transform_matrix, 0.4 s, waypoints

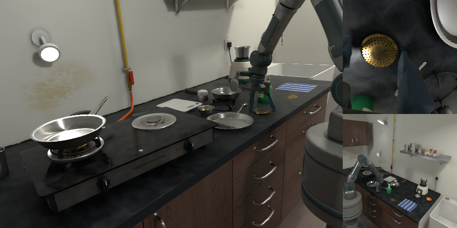R 467 -110 18, 11 7 -99, 86 49 13, 88. Base. Camera -131 975 435, 70 -64 -32, -69 -72 -9
matrix: -0.496 0.861 0.109 0.467 0.868 0.491 0.072 -0.110 0.008 0.130 -0.991 0.018; gripper: 0.088
base: 0.000 0.000 0.000

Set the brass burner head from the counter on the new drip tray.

matrix: -0.496 0.861 0.109 0.466 0.868 0.491 0.071 -0.110 0.008 0.130 -0.991 0.012; gripper: 0.048
